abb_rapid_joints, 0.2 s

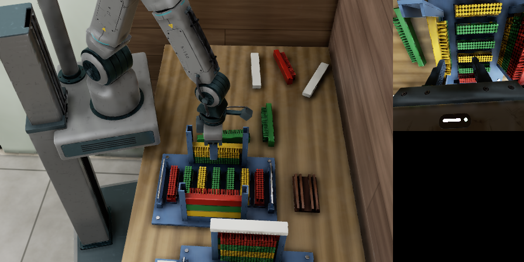R joints 49 19 8 136 -7 25 -23, 314 -228 940, 0 -1 -100, -21 -98 1, 51. Torso joints 564. Base. Camera 166 -1020 1928, 8 65 -75, 98 -18 -4
MoveAbsJ [49.0,19.2,8.0,136.2,-6.9,24.8,-22.9], vmax, fine, tool0;
g_MoveTo 51.5;
Set_torso [564.1];
Set_base [0.0,0.0,0.0];

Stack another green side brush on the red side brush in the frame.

MoveAbsJ [41.1,19.2,8.5,139.3,-6.9,22.2,-15.4], vmax, fine, tool0;
